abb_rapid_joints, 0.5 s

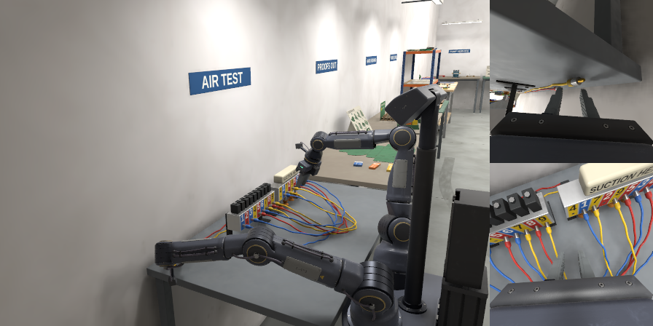R joints -30 3 -25 94 -29 62 24, 480 -297 197, 41 -11 -91, -26 -97 0, 24. L joints 11 67 -17 28 56 72 89, 760 224 33, 43 -73 -53, 86 51 0, 32. Torso joints 433. Base. Camera -114 1181 746, 49 -83 -27, -86 -50 -4
T_ROB_R: MoveAbsJ [-29.6,3.2,-24.8,93.6,-28.8,62.2,24.5], vmax, fine, tool0;
T_ROB_R: g_MoveTo 24.2;
T_ROB_L: MoveAbsJ [10.6,67.0,-17.2,28.3,55.9,72.3,88.9], vmax, fine, tool0;
T_ROB_L: g_MoveTo 32.4;
Set_torso [433.1];
Set_base [0.0,0.0,0.0];

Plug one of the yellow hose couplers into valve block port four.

T_ROB_L: MoveAbsJ [11.1,67.9,-16.6,29.3,56.1,71.1,87.1], vmax, fine, tool0;
Set_base [0.0,-0.1,0.0];
